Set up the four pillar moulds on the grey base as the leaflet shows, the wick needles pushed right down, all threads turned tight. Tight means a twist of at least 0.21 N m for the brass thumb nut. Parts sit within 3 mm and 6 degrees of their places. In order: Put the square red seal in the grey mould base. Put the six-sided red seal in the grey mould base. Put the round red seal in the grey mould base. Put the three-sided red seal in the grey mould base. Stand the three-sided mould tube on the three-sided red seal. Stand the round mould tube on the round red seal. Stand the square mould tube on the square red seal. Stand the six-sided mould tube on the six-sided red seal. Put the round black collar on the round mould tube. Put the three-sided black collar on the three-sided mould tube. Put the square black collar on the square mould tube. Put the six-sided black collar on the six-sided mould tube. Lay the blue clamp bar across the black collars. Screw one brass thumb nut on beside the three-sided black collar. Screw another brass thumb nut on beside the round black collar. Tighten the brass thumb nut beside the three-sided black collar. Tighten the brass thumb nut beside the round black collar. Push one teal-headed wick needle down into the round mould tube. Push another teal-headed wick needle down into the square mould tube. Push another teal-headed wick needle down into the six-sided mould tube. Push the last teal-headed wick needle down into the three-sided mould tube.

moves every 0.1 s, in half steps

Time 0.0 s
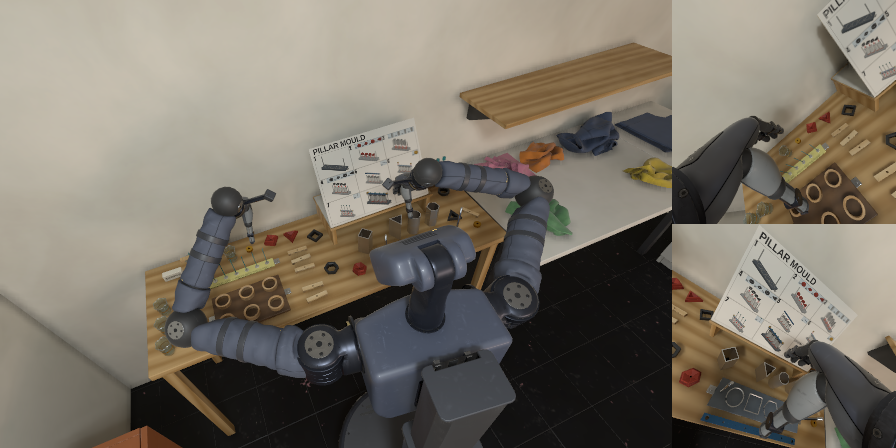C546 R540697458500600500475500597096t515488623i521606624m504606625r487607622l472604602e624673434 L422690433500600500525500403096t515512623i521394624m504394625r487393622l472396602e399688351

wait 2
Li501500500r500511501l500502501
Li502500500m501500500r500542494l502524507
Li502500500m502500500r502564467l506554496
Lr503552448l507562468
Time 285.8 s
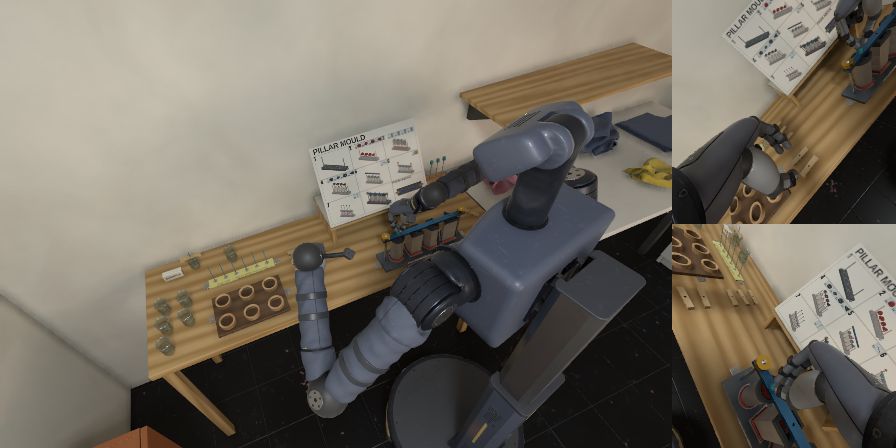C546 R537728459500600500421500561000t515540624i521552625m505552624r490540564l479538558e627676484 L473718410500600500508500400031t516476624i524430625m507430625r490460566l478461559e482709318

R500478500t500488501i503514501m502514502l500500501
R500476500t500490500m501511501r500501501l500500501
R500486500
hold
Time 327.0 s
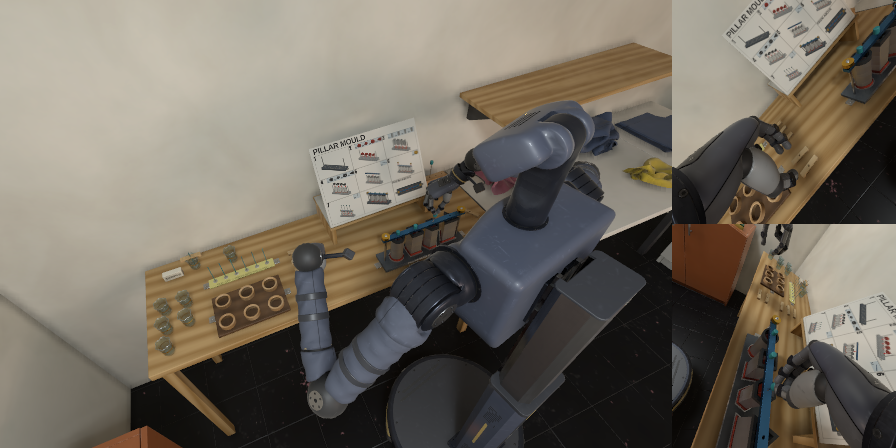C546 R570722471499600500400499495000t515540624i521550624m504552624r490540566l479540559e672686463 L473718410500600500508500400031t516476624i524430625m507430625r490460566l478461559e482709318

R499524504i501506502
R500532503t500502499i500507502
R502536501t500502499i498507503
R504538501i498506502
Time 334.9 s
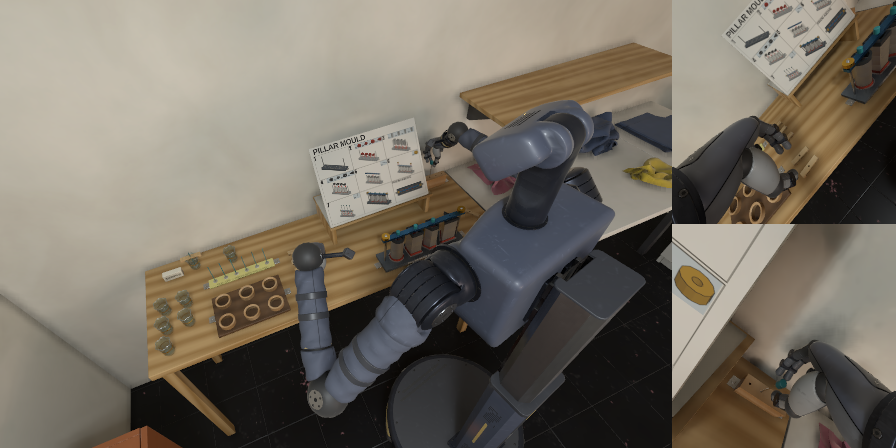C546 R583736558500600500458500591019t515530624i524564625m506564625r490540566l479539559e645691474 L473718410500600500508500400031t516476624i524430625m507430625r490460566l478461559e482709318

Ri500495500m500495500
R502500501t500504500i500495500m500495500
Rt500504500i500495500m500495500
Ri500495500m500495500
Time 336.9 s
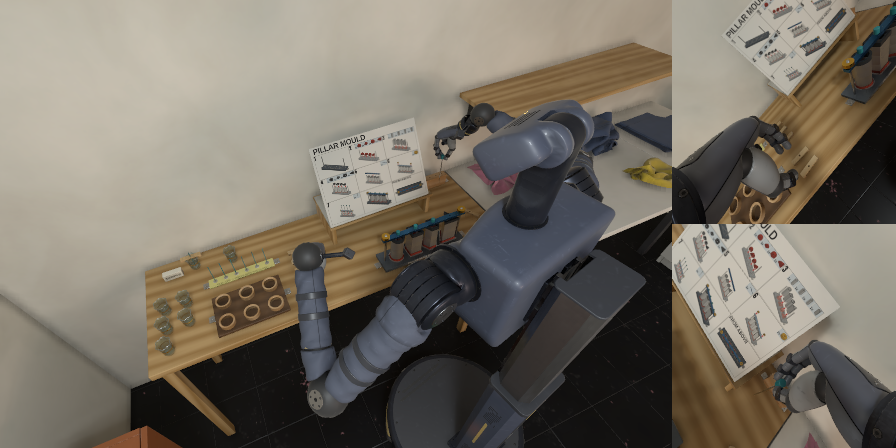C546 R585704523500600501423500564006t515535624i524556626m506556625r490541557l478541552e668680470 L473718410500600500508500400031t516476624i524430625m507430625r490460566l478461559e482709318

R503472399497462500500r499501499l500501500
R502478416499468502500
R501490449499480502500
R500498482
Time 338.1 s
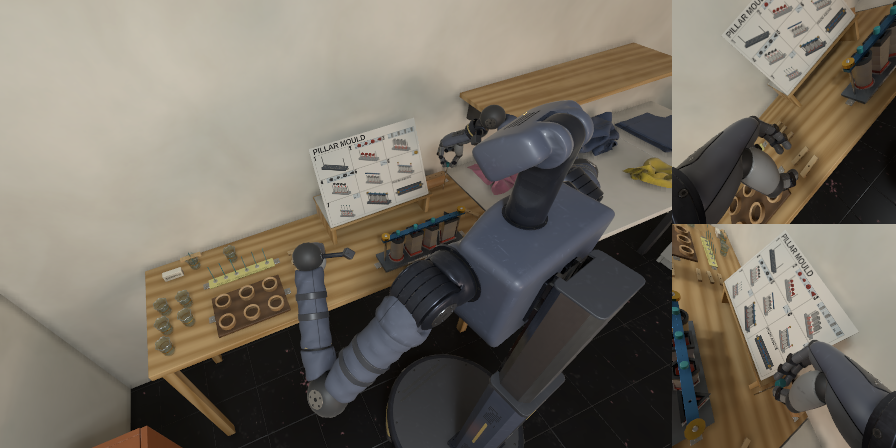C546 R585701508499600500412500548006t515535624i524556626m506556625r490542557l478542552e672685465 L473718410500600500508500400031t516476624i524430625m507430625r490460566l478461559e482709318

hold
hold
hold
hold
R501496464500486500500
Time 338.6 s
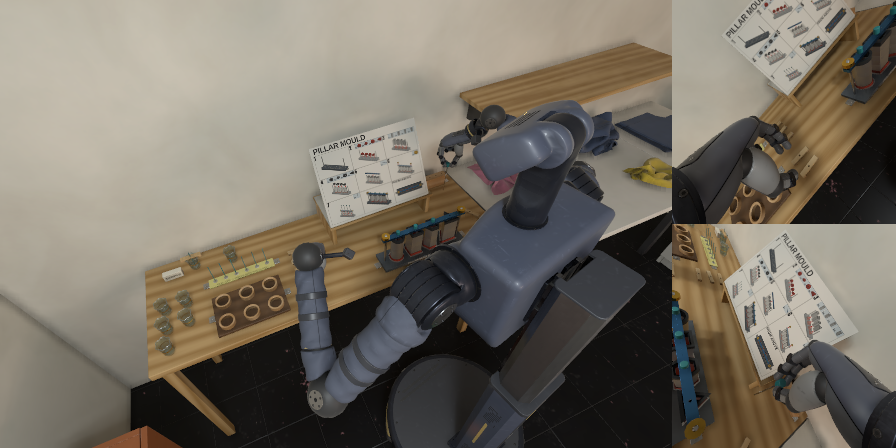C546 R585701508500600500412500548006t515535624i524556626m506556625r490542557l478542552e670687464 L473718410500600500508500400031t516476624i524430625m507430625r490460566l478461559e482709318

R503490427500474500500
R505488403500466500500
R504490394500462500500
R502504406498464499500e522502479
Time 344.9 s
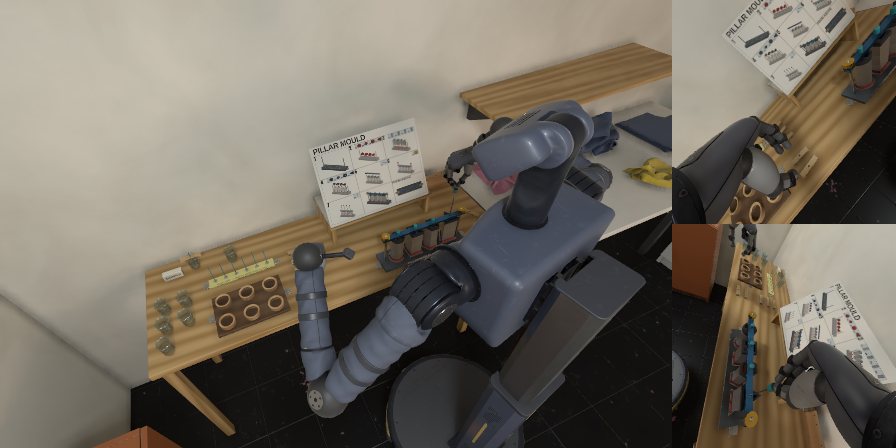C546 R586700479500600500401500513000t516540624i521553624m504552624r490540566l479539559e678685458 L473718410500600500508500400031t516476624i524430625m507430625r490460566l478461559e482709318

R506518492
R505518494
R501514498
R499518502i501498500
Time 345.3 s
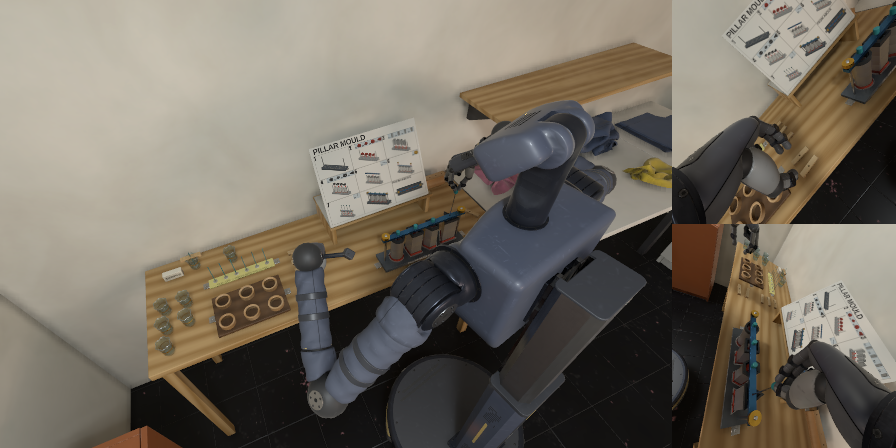C546 R587702478500600500401500513000t516541624i521553624m504552624r490540566l479539559e680686456 L474718410500600500508500400031t516476624i524430625m507430625r490460566l478461559e482709318

R497518503t499501501i501496500
R499516504i501495499
R499516504t499502500i500495498
R499530502i499497498
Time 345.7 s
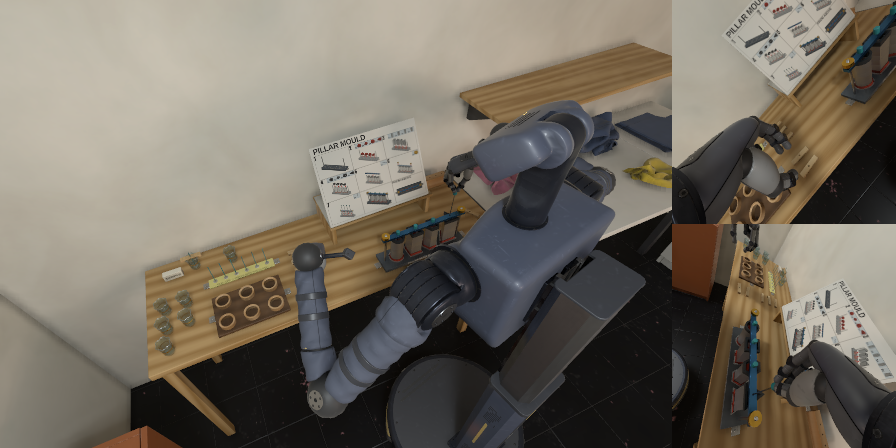C546 R586704478500600500401500513000t516541625i522551625m504552624r490540566l479539559e680686456 L473718410500600500508500400031t516476624i524430625m507430625r490460566l478461559e482709318

R500544500t499501499i499499499
R500552500t499501498i499500499m501500499
R500554503i499499499
R500556503t498500498i499498499m501499498e503524477
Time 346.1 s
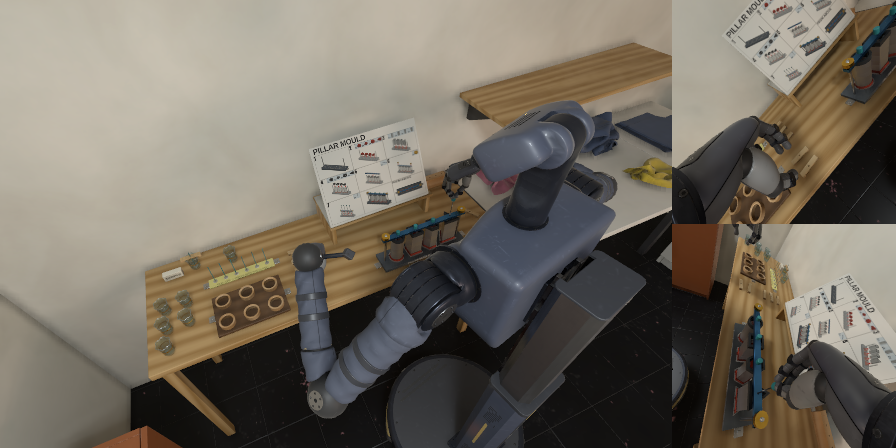C546 R586712478500600500401500513000t515542623i521553624m504553623r490540566l479539559e681689452 L473718410500600500508500400031t516476624i524430625m507430625r490460566l478461559e482709318

R502556501t499500500i498497500m501498499e501524477
R502554501t500500501i499496500e501522477
R500550500
R500536500t502503501i502502500m498500501
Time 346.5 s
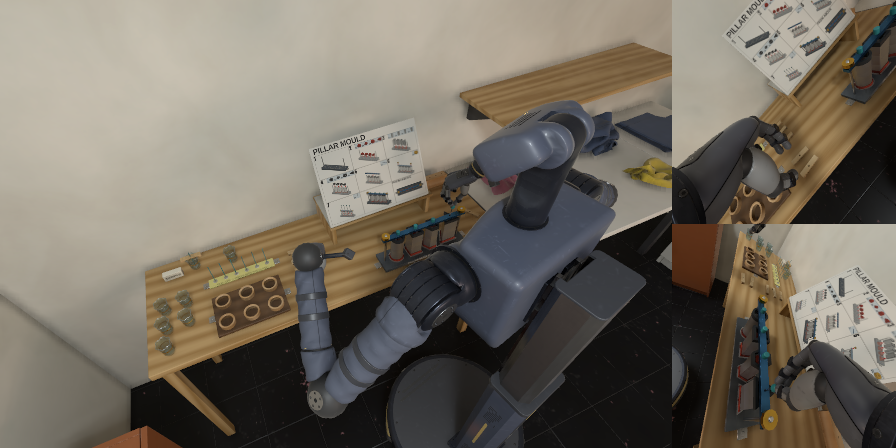C546 R586722478500600500401500513000t513539624i520550624m505552623r490540566l479539559e681693448 L473718410500600500508500400031t516476624i524430625m507430625r490460566l478461559e482709318

R502518501t503506500i503506501m498500502
R502494501t503507500
R500478500t503505499i502504500m500499500
R499480502t501501499i499499499m501500499
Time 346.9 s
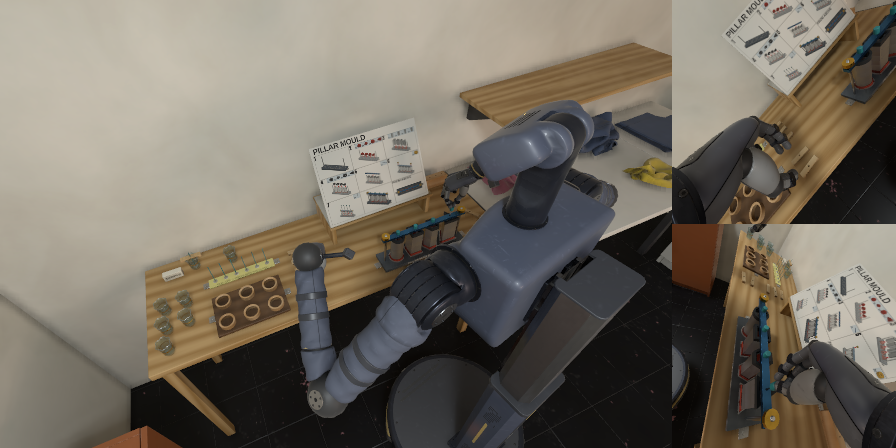C546 R586721478500600500401500513000t516545624i523556625m503552625r490540566l479539559e681693449 L473718410500600500508500400031t516476624i524430625m507430625r490460566l478461559e482709318

Rt499498500i498496499
Rt498497500
Rt499498500
R500502500
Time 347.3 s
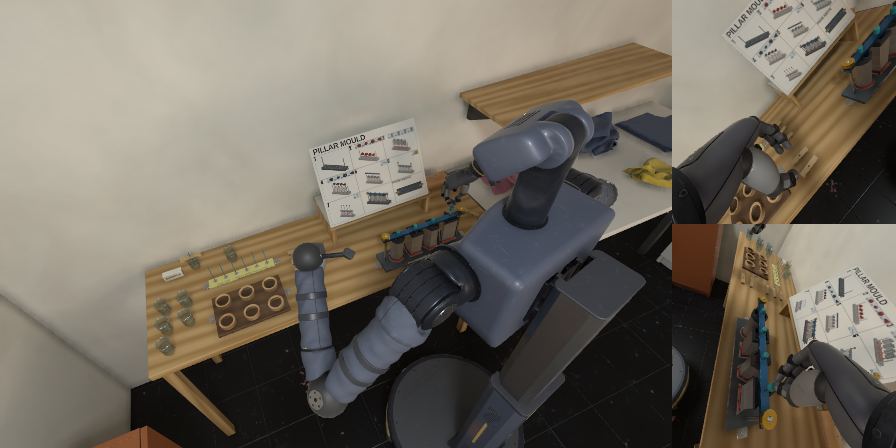C546 R586720479500600500401500513000t515542624i521554625m504552624r490540566l479539559e681692449 L473718410500600500508500400031t516476624i524430625m507430625r490460566l478461559e482709318

R500512497
R501522496502498501500
R503522497
R501516498500500500500
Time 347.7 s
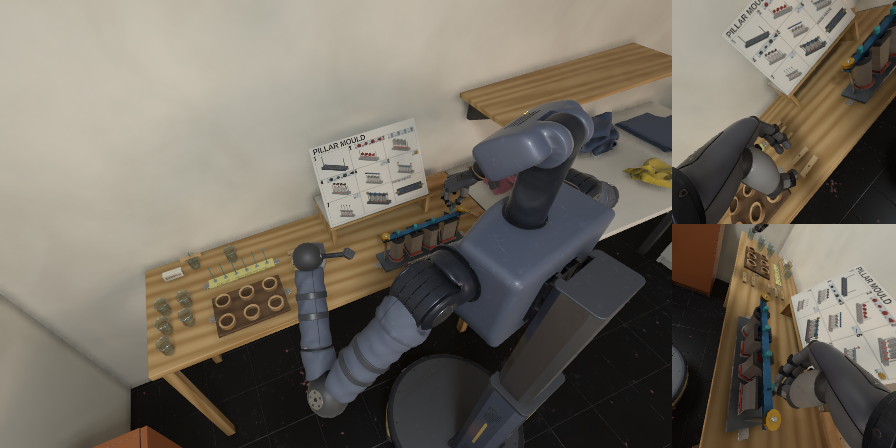C546 R586723478500600501401499513000t515541624i521553624m505551623r490540566l479539559e682693448 L473718410500600500508500400031t516476624i524430625m507430625r490460566l478461559e482709318

R499514502
R499514504m499504503
R499518504m499506504
R502524501t501500500m498507504
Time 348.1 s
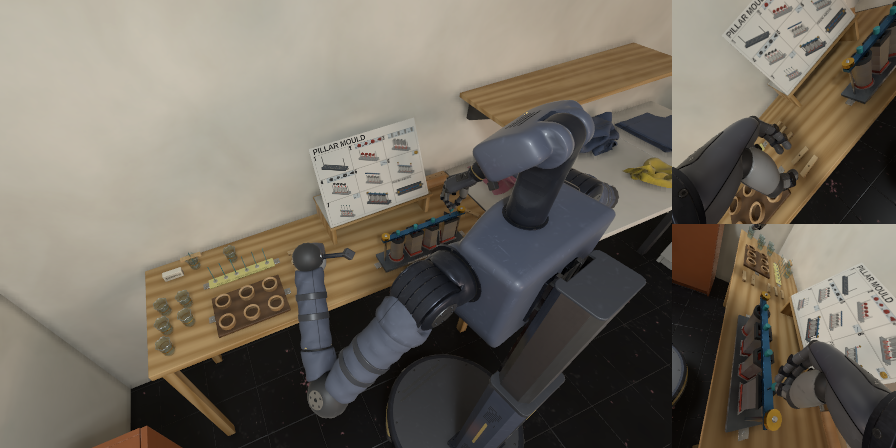C546 R586725479500600501401500513000t514542624i521553624m504551623r490540566l479539559e681694447 L473718410500600500508500400031t516476624i524430625m507430625r490460566l478461559e482709318

R501528498t501499500m498508504
R501528498m499509505
R501528498
R501528498
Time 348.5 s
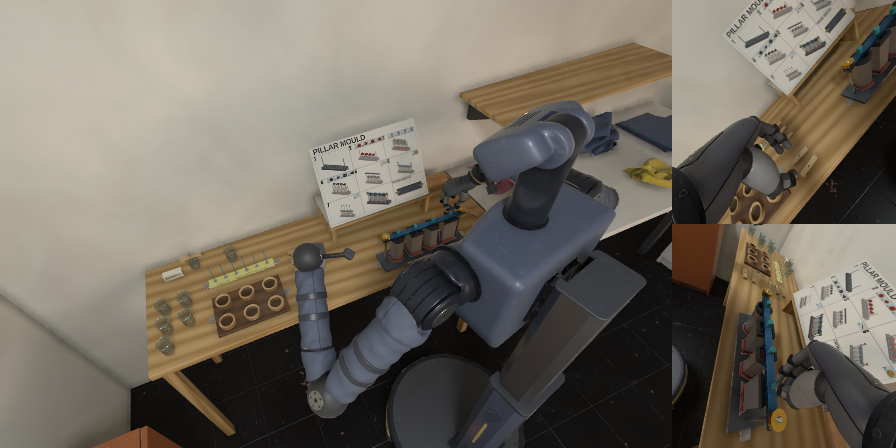C546 R586728479500600501401500513000t515541624i521553624m504552624r490540566l479539559e681695446 L473718410500600500508500400031t516476624i524430625m507430625r490460566l478461559e482709318

Rt501500500m501500500
R502514501
Rm502500500
R501508498t500501500i499498499
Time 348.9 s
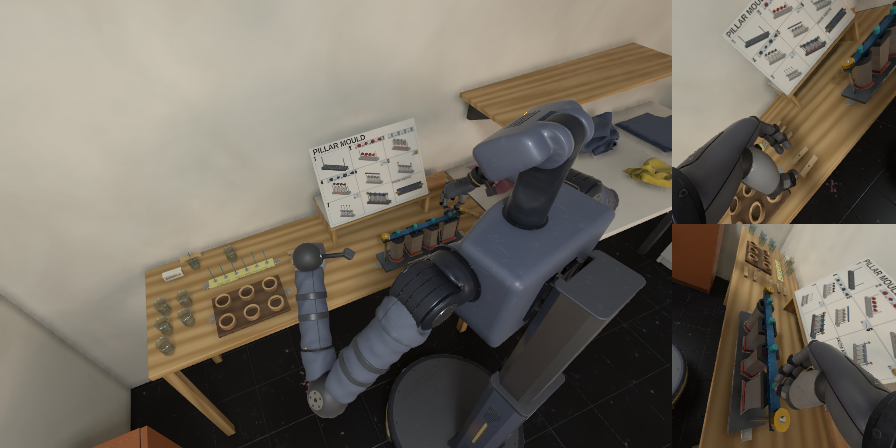C546 R586730479500600501401500513000t515541624i521553624m505551623r490540566l479539559e681696445 L473718410500600500508500400031t516476624i524430625m507430625r490460566l478461559e482709318

R501508498m500502502
R500516500t500502501i499496499m499503503
R500522500t501502501i500495499m498504503
R502524501i500494499m498506504
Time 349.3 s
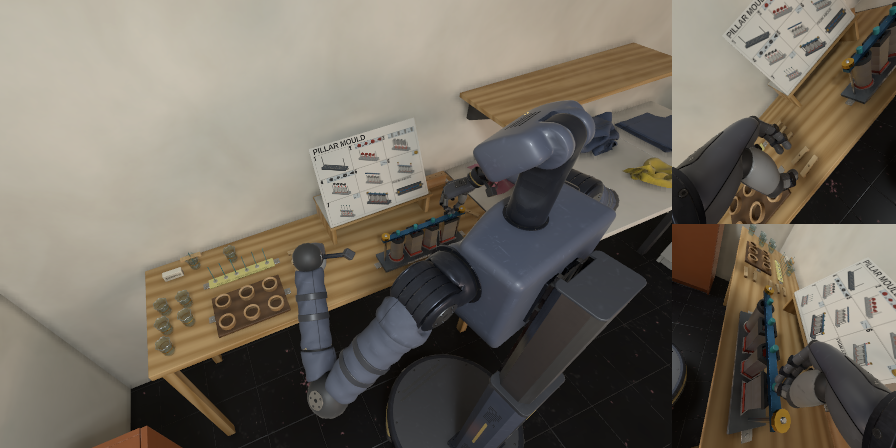C546 R586730478499600501401499513000t514541624i520552625m505551623r490540566l479539559e681696445 L474717410500600500508500400031t516476624i524430625m507430625r490460566l478461559e482709318

Rt502502500i500497499m497507504
hold
hold
hold
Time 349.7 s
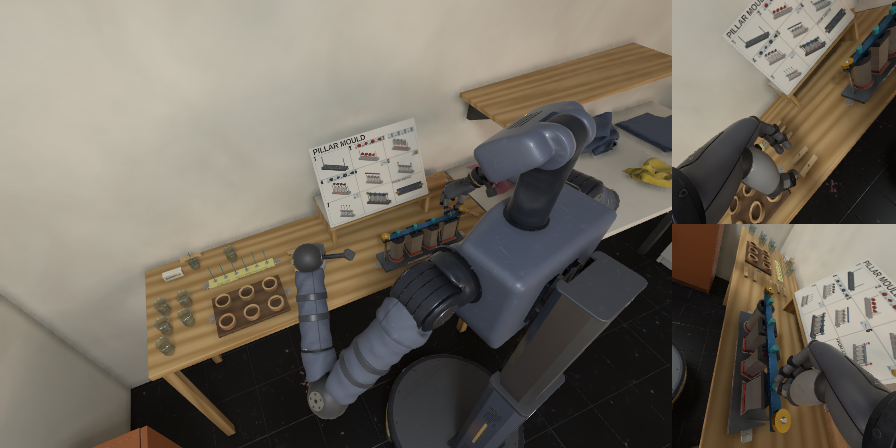C546 R586730478499600501401499513000t514542625i521552625m503551623r490540566l479539559e681696445 L474718410500600500508500400031t516476624i524430625m507430625r490460566l478461559e482709318

R500498503t501500500i500500499m501501501
R500468503497502497500i500499500m501500500
R498430509500506500500t500499500i500499500m500499499
R498404509500512500500t500490500i501509501m500510500e493476533
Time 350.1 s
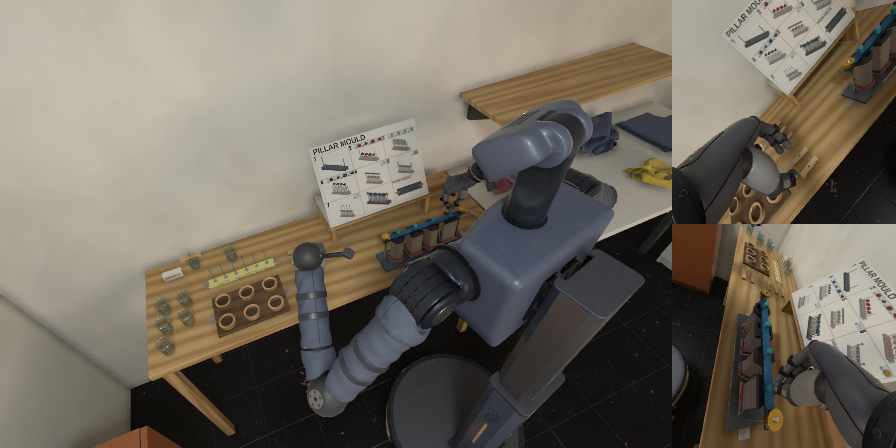C546 R586723480500600500401500515000t515541625i521553625m504551623r490540566l479539559e681693449 L473718411500600500508500400031t516476624i524430625m507430625r490460566l478461559e482709318

R496404515500526500500t500482500i502521502m501517501e486482535
R494420526500536500500t500475500i502523501m501528502e481486536
R494442529500534500500t500473499i501523500m502528501
R495460522500526500500t500479500i501519499m502522501
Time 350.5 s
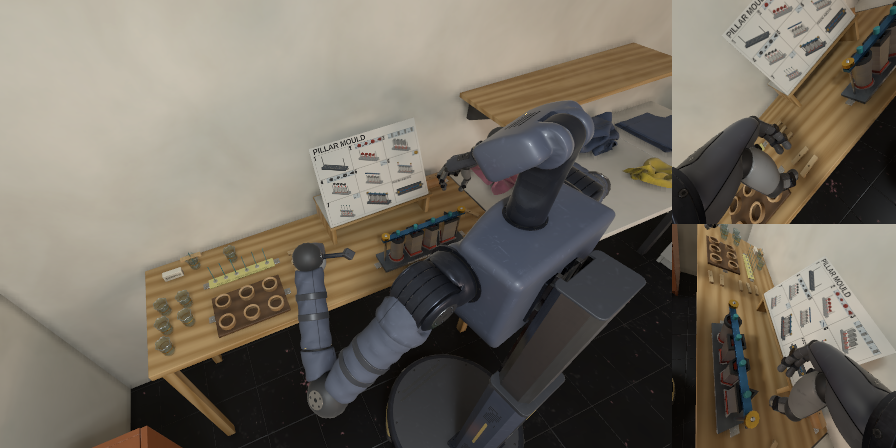C546 R585705484500600500407500536046t515517625i523576626m504578625r490540566l479539559e677690456 L473718410500600500508500400031t516476624i524430625m507430625r490460566l478461559e482709318

R497478513500516500500m502511500
R499490504
hold
hold
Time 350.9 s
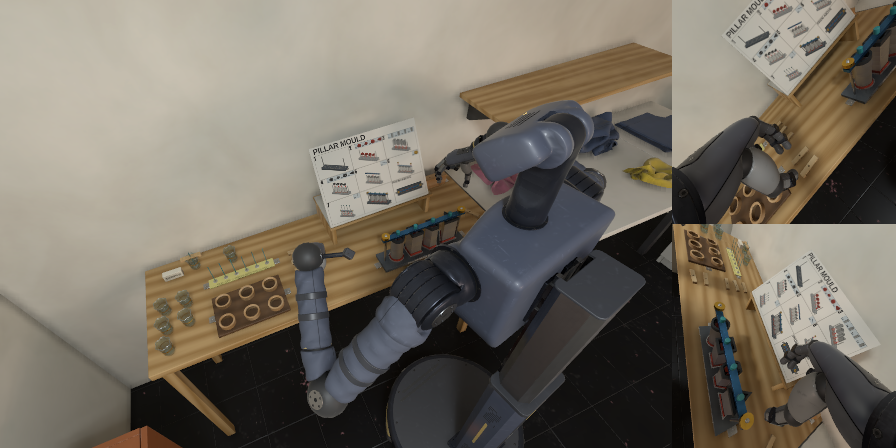C546 R584702486500600500410500543070t514504625i523589626m506589626r490540566l479539559e676689458 L473718410500600500508500400031t516476624i524430625m507430625r490460566l478461559e482709318

hold
hold
hold
hold
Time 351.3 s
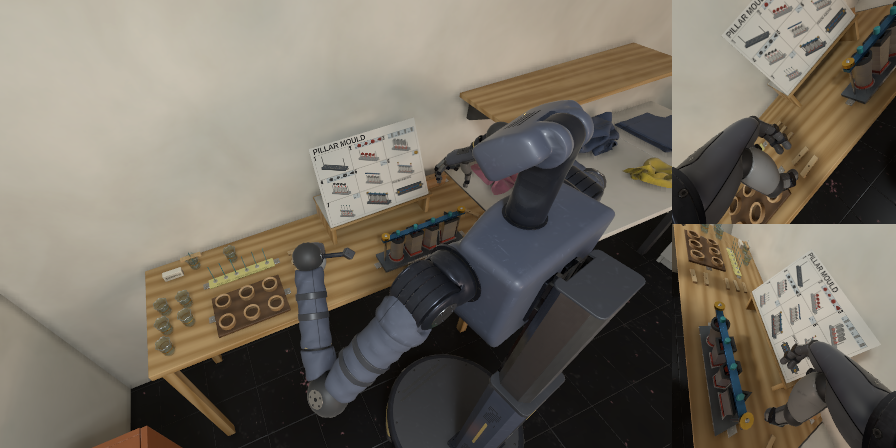C546 R584702486500600500410500543070t514504625i523589626m506589626r490540566l479539559e676689458 L473718410500600500508500400031t516476624i524430625m507430625r490460566l478461559e482709318

hold
hold
hold
hold
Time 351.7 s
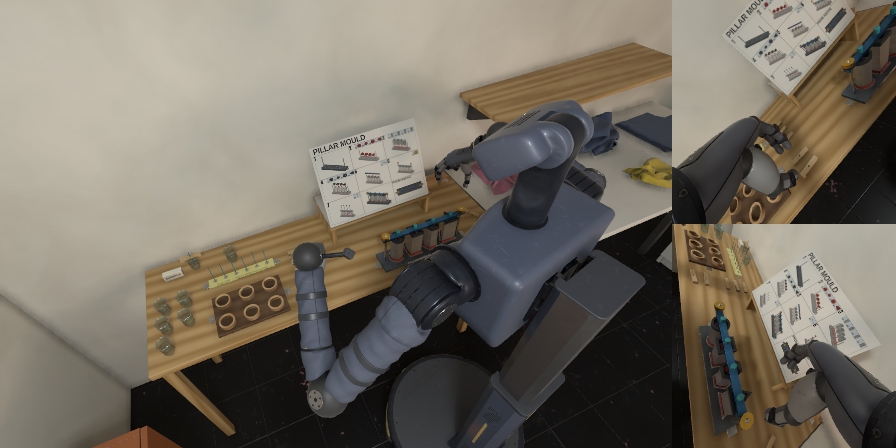C546 R584702486500600500409500543070t514504625i523589626m506589626r490540566l479539559e676689458 L473718410500600500508500400031t516476624i524430625m507430625r490460566l478461559e482709318

done
